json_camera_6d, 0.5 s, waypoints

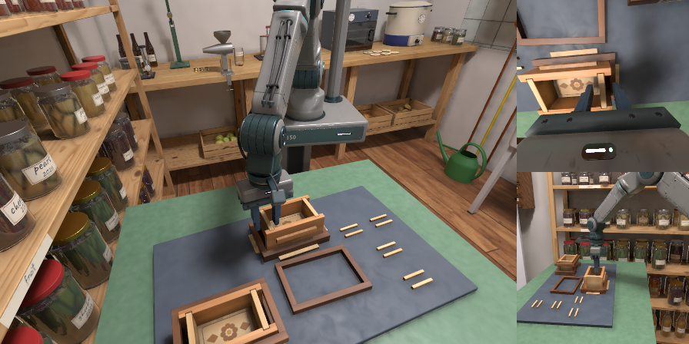R 18 115 596, 5 82 57, -94 23 -25, 36. Base. Camera 516, -5 -82 -57
{"arm": {"position": [0.018, 0.115, 0.596], "rotation": [0.337, 0.529, -0.779, -0.940, 0.229, -0.251], "gripper": 0.036}, "base": [0.000, 0.000, 0.000]}

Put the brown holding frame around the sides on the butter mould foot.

{"arm": {"position": [0.032, 0.111, 0.531], "rotation": [0.337, 0.528, -0.779, -0.941, 0.229, -0.251], "gripper": 0.036}, "base": [0.000, 0.000, 0.000]}
